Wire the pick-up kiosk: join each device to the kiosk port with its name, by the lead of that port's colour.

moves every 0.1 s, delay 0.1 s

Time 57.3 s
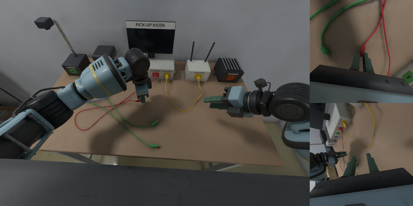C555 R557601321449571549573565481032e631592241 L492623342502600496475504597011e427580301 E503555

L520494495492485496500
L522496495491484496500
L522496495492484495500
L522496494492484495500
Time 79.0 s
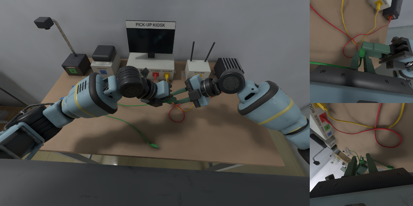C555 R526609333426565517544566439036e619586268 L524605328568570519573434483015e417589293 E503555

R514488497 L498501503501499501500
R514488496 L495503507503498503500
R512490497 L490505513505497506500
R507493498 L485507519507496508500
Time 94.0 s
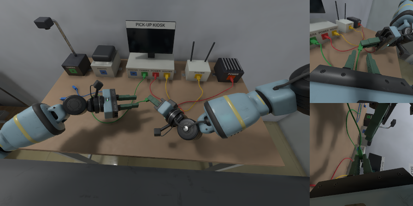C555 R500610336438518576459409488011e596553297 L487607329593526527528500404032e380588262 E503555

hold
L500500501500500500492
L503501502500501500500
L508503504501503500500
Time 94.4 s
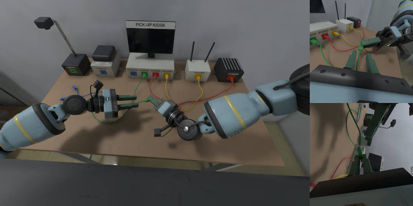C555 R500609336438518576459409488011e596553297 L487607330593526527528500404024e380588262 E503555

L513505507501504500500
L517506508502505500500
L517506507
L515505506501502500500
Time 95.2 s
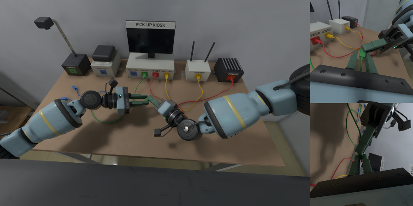C555 R500609336438518576459409488011e596553297 L498610334595525520520503402024e390595269 E503555

L501500500
hold
L500500500500500500476
hold
hold
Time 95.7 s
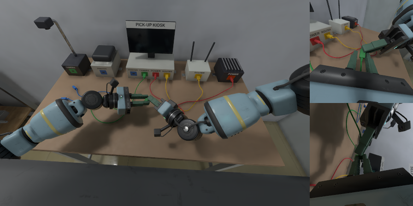C555 R500609336438518576459409488011e596553297 L499610334594525521521503402024e390595270 E503555

hold
hold
hold
R500500499500500500511
hold
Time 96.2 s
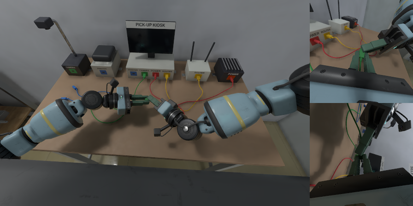C555 R500609336438518577459409488011e596553297 L499610334595525520520503402015e390595270 E503555

hold
hold
R502500498
R505498494
R509497489 L498500501
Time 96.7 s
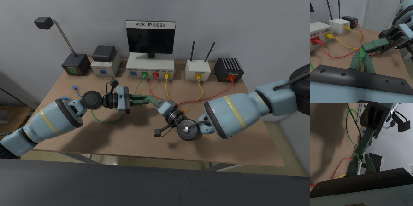C555 R500609335438518577459409488022e596553297 L498610334594526521521503402015e390595270 E503555

R512496485 L495500502499498500500
R512496486 L487501505498495501500
R510497488 L476502510498492502500
R506498493 L466502515497489502500
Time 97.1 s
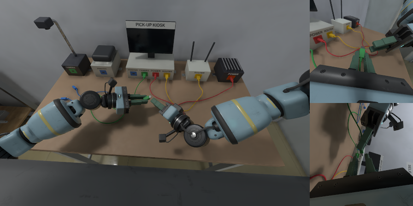C555 R505608329438518577459409488022e601552295 L496611335593526524524502403015e388594269 E503555

R502499497 L456503519496486503500e476479490
L450504521495484504500
L448503521495483504500
L449503521495483504500
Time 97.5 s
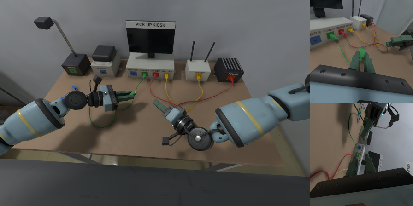C555 R507607327438518577459409488022e603552294 L478612343586532540543498410015e379585265 E503555

L449503521495483504500
L448504521495483504500
L447504520496483504500
L454504517496485504500
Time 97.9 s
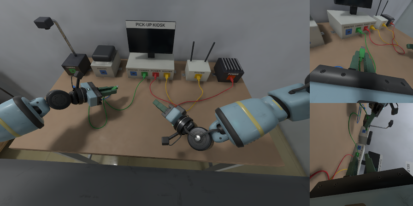C555 R507607327438518577459409488022e603552294 L456613353571541557565494424015e371576260 E503555

L465502514497489503500
L475501511497492502500
L479502509498492501500e502512492
L478502509498492501500e507528487
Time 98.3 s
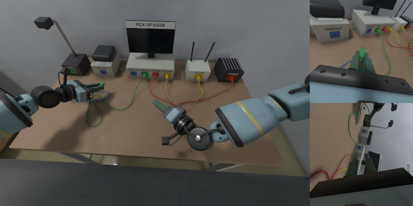C555 R507607327438518577459409488022e603552294 L440614359558547567577494437015e368571258 E503555

L474503509497491502500e511536485
L470503511497490503500e514535488
L468503512497490503500e516531492
L463502514497488503500e520531496
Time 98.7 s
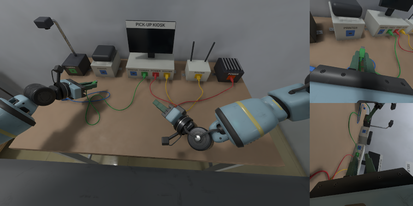C555 R507607327438518577459409488022e603552294 L428615363547551572585494448015e373585253 E503555

L455503517496485503500e524531501
L449503519495483504500e525527507
L447503519495483504500e524520513
L451504519495484504500e521513518
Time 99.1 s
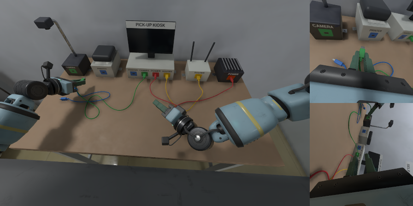C555 R507607328438518577459409488022e603552294 L409617370529557576594495467015e382597253 E503555

L455504520496485504500e518506521
L464505519497488504500e517503522
L476505518498492503500e517502522
L487505516499495502500e516502518
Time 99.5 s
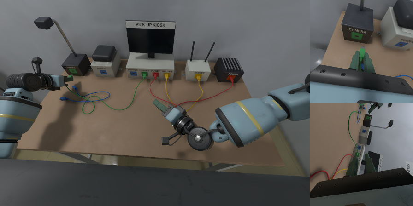C555 R507607328438518577459409488022e603552294 L389619378510564577599499489015e390601261 E503555

L496503512e513502513
L500502507e510503508
L500501503e508503505
R500500500 Le507503503
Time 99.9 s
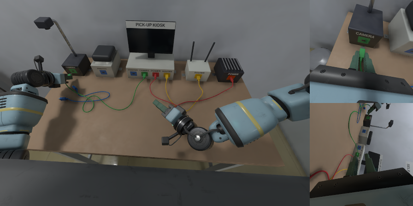C555 R507608327438518577459409488022e603552294 L386622383505565576600500493015e396602267 E503555

L501499501
hold
Le503502502
hold
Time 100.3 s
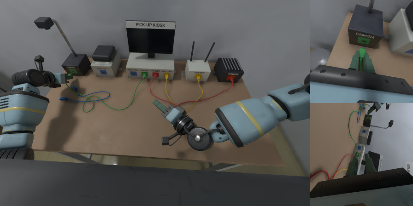C555 R507608328438518577459409488022e603552294 L386622384505564576600500493015e398603268 E503555

hold
hold
hold
L499500502
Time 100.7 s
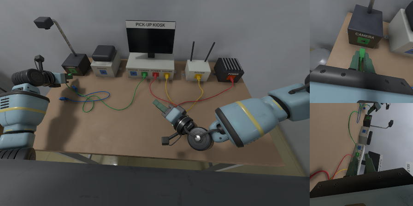C555 R507607327438518577459409488022e603552294 L386621384505564576600500493015e399603268 E503555

L500500503e507501505
L500500505e511501508
L500501507500499500500e510500509
L500501508e509499510
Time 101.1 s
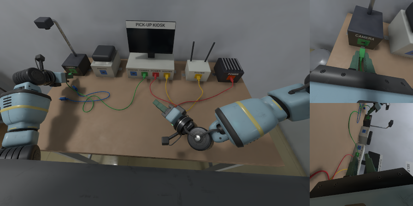C555 R507608328438518577459409488022e603552294 L386622385505564576600500493015e401604270 E503555

L501500508e509499510
L501500507e508498509
L500500507e507498508
L500500507
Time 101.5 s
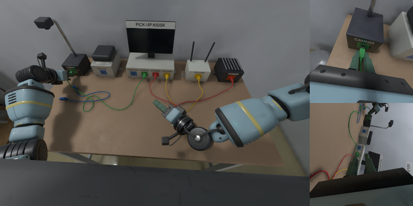C555 R507608328438518577459409488022e603552294 L386622389505564576600500494015e405603274 E503555

L501500506
L501500507
L501500509
L501501511
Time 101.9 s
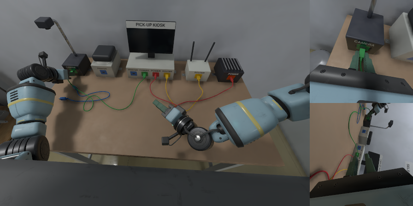C555 R507607328438518577459409488022e603552294 L386622391505565576600500494015e406602277 E503555

L501501513
L501502513
L501502511
hold
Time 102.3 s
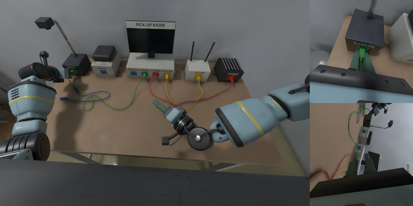C555 R507607328438517577459409488022e602552295 L386622392505565576600500494015e407601279 E503555

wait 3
R500502503
R500503505
hold
hold
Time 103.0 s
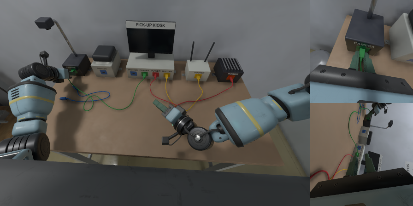C555 R507608328438518577459409488022e603552295 L386622392505565576600500494015e407601279 E503555

hold
L500501506
L500500502502500500510
L500500501
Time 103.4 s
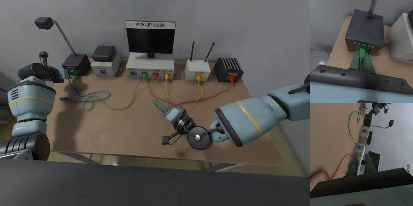C555 R507608328438518577459409488022e603552294 L386622391505565576600500494015e407601278 E503555

hold
L500499500
hold
L500496498
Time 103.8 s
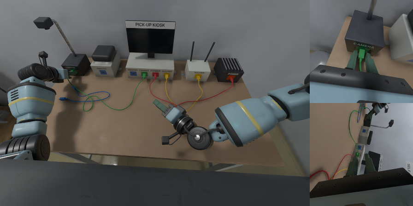C555 R507608328438518577459409488022e603552294 L386621391505564577600500494025e407601277 E503555

L500493497
L499486496
L499481494e501500501
L500477494e505500503
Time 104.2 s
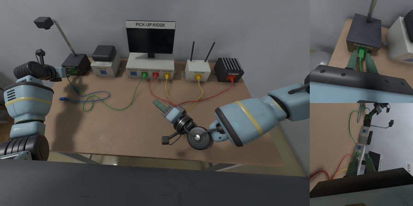C555 R507608328438518577459409488022e603552294 L386617390505564577600500494025e406602276 E503555

L500478495e504499504
L500482497e503498504
L500487498e503499504
hold
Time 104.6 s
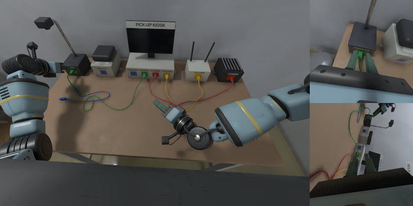C555 R507608328438518577459409488022e603552294 L386609388505564577600500494025e408602278 E503555

L500499500
hold
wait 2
B500502500
B500505500
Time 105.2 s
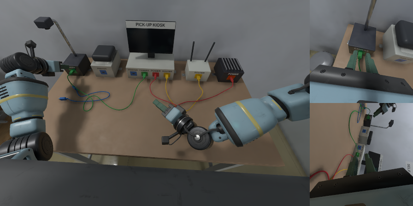C555 R507608328438518577459409488022e603552294 L386608388505564577600500494025e408601278 E503555

B500509500
B500512500
B500516500
B500520500
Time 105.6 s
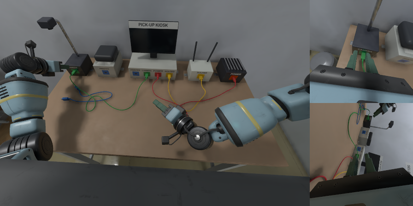C555 R507608328438518577459409488022e603552294 L386608388505564577600500494025e409601278 E503555

B500523500
B500525500
B500528499
B500531499
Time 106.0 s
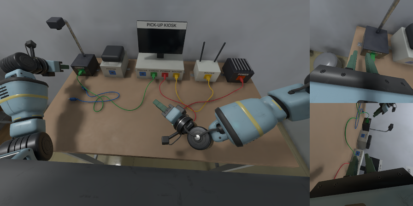C555 R507608328438518577459409488022e604552294 L386608388505564577600500494025e410601278 E503555

B500533500
B500534500
B500536500
B500537500
